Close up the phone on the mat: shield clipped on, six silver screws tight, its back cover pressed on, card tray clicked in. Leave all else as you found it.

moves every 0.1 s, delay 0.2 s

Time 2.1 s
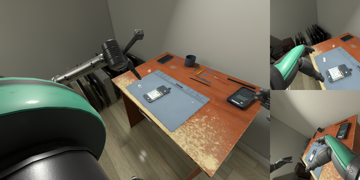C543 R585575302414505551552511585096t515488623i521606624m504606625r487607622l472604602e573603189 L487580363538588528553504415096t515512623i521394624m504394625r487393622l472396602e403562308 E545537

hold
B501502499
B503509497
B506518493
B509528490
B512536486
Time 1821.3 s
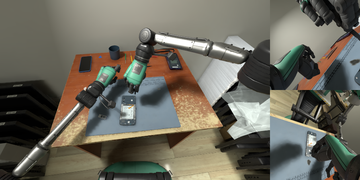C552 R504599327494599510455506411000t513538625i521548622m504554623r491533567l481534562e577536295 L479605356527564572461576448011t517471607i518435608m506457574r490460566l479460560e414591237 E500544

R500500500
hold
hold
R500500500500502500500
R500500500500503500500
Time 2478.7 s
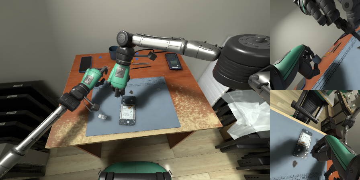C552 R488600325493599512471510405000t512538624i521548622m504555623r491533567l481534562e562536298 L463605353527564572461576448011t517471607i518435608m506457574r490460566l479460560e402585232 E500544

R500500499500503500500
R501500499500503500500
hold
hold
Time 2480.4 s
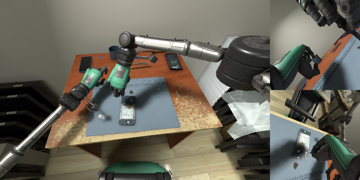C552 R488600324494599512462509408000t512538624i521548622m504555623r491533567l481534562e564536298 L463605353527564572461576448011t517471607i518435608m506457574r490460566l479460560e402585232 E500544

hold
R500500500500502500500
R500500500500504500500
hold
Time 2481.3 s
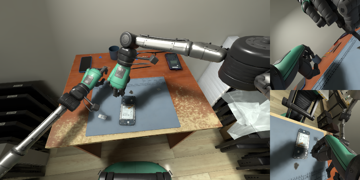C552 R488600324495599513458509410000t512538624i521548622m504555623r491533567l481534562e565536297 L463605353527564572461576448011t517471607i518435608m506457574r490460566l479460560e402585232 E500544

hold
hold
hold
hold
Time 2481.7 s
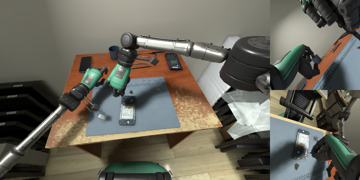C552 R488600324495599513455509411000t512538624i521548622m504555623r491533567l481534562e566536297 L463605353527564572461576448011t517471607i518435608m506457574r490460566l479460560e402585232 E500544

R501500500
hold
hold
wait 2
R500499500
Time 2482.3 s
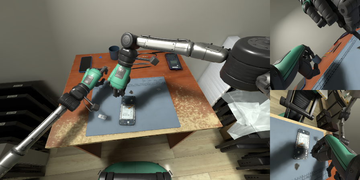C552 R488600324495599513455509411000t512538624i521548622m504555623r491533567l481534562e566536297 L463605353527564572461576448011t517471607i518435608m506457574r490460566l479460560e402585232 E500544

R500498500
R500498500500501500500
R500499499500502500500
R500500499500503500500
R500500499500504500500
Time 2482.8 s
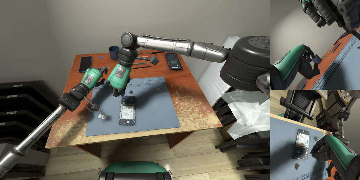C552 R488600324495599513454509412000t512538624i521548622m504555623r491533567l481534562e566536297 L463605353527564572461576448011t517471607i518435608m506457574r490460566l479460560e402585232 E500544

R500500500
hold
hold
hold
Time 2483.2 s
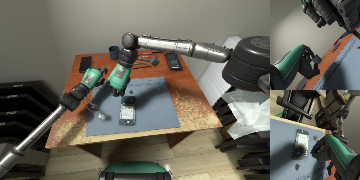C552 R488600324496599513451509413000t512538624i521548622m504555623r491533567l481534562e567536297 L463605353527564572461576448011t517471607i518435608m506457574r490460566l479460560e402585232 E500544

R500500500500502500500
R499500500500504500500
hold
hold
hold
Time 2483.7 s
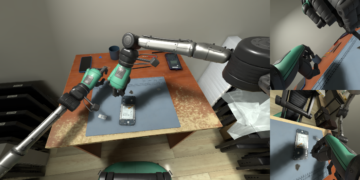C552 R488600324496599513448509415000t512538624i521548622m504555623r491533567l481534562e568536297 L463605353527564572461576448011t517471607i518435608m506457574r490460566l479460560e402585232 E500544

R500499499500502500500
R500499499500504500500e504496500
hold
hold
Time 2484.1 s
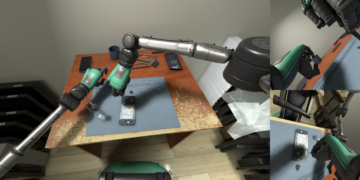C552 R488600324496599513446509417000t512538624i521548622m504555623r491533567l481534562e568536297 L463605353527564572461576448011t517471607i518435608m506457574r490460566l479460560e402585232 E500544

hold
hold
R500500500
hold
R500501500
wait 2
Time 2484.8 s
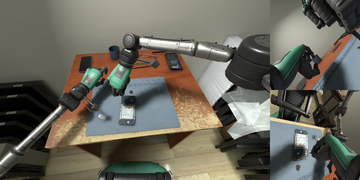C552 R488600324497599513445509417000t512538624i521548622m504555623r491533567l481534562e569535297 L463605353527564572461576448011t517471607i518435608m506457574r490460566l479460560e402585232 E500544

hold
hold
R500501499
R501501499
hold
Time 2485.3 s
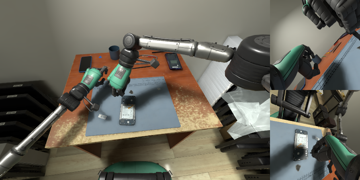C552 R488600324497599513445509417000t512538624i521548622m504555623r491533567l481534562e569535297 L463605353527564572461576448011t517471607i518435608m506457574r490460566l479460560e402585232 E500544

R501501500500501500500
R500501500500504500500
R500501500499508500500
R500501500499511499500
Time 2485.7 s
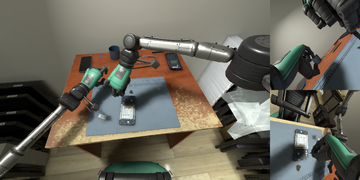C552 R488600324497599514443509418000t512538624i521548622m504555623r491533567l481534562e569535297 L463605353527564572461576448011t517471607i518435608m506457574r490460566l479460560e402585232 E500544

R499501500500514499500
R499501500500516500500
R499500500500516500500
R499500500499513500500e507495499
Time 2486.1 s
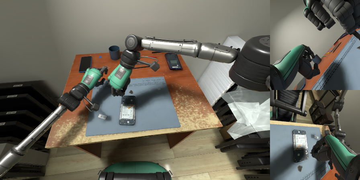C552 R488600324500599513432510428000t512538624i521548622m504555623r491533567l481534562e573535296 L463605353527564572461576448011t517471607i518435608m506457574r490460566l479460560e402585232 E500544

R499500500499510500500
R499501499500506500500
hold
hold
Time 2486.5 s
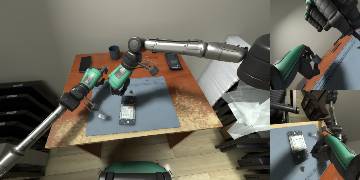C552 R487600324502599512420509440000t512538624i521548622m504555623r491533567l481534562e575534296 L463605353527564572461576448011t517471607i518435608m506457574r490460566l479460560e402585232 E500544

hold
R500500500499504500500
R500500500499508500500
R500501500500512500500
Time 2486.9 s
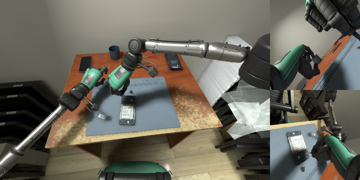C552 R487600323502599513420509441000t512538624i521548622m504555623r491533567l481534562e575534296 L463605353527564572461576448011t517471607i518435608m506457574r490460566l479460560e402585232 E500544

R499501500500514500500
R499500499500513500500
R499500499500510500500
R500501500500506500500
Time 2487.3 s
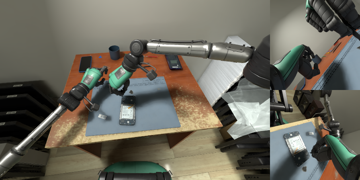C552 R487600323504599512411509455000t512538624i521548622m504555623r491533567l481534562e578532295 L463605353527564572461576448011t517471607i518435608m506457574r490460566l479460560e402585232 E500544

hold
R500500500
hold
hold
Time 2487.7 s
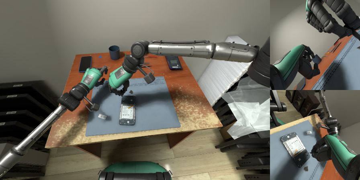C552 R487600323505599512408509462000t512538624i521548622m504555623r491533567l481534562e579532295 L463605353527564572461576448011t517471607i518435608m506457574r490460566l479460560e402585232 E500544

hold
hold
hold
hold
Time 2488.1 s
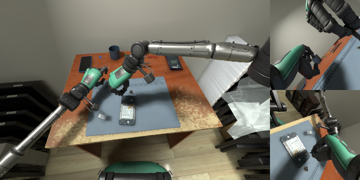C552 R487600323505599512408509462000t512538624i521548622m504555623r491533567l481534562e579532295 L463605353527564572461576448011t517471607i518435608m506457574r490460566l479460560e402585232 E500544

R500501500500496500500
R501501500500492500500
R501500500500489500500e494501502
R501500500500489500500
R501499500500492500500
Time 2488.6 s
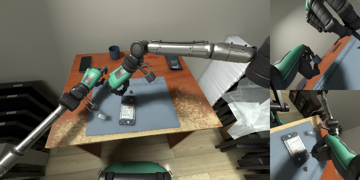C552 R487600323504599512412509454000t512538624i521548622m504555623r491533567l481534562e578533295 L463605353527564572461576448011t517471607i518435608m506457574r490460566l479460560e402585232 E500544

R500498500500494500500
R501497501500490500500
R501497501500482500500
R501498501501472500500
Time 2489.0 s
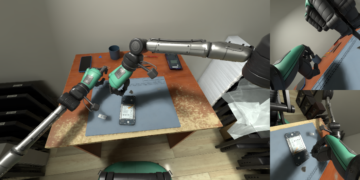C552 R487600323502599513418509444000t512538624i521548622m504555623r491533567l481534562e576533296 L463604353527564572461576448011t517471607i518435608m506457574r490460566l479460560e402585232 E500544

R501499501501465500500e475503505
R502500502501461500500
R502500503501461500500
R501500502500466500500
